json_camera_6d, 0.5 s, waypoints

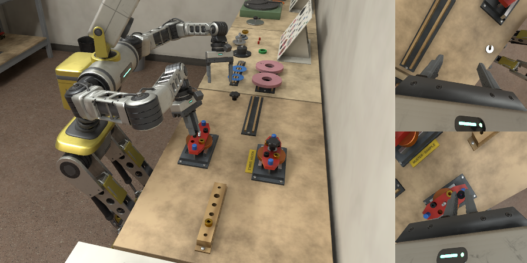R -12 -5 1266, 28 89 35, -57 45 -69, 17. L 96 -223 1567, 4 97 24, -99 7 -13, 80. Base. Camera 1639, 1 -83 -56
{"right": {"position": [-0.012, -0.005, 1.266], "rotation": [0.771, 0.014, -0.637, -0.574, 0.448, -0.685], "gripper": 0.017}, "left": {"position": [0.096, -0.223, 1.567], "rotation": [0.140, 0.234, -0.962, -0.989, 0.075, -0.126], "gripper": 0.080}, "base": [0.000, 0.000, 0.000]}

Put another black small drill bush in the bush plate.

{"right": {"position": [-0.020, -0.001, 1.318], "rotation": [0.766, 0.024, -0.642, -0.582, 0.451, -0.677], "gripper": 0.009}, "left": {"position": [0.096, -0.223, 1.567], "rotation": [0.140, 0.234, -0.962, -0.989, 0.075, -0.126], "gripper": 0.080}, "base": [0.000, 0.000, 0.000]}
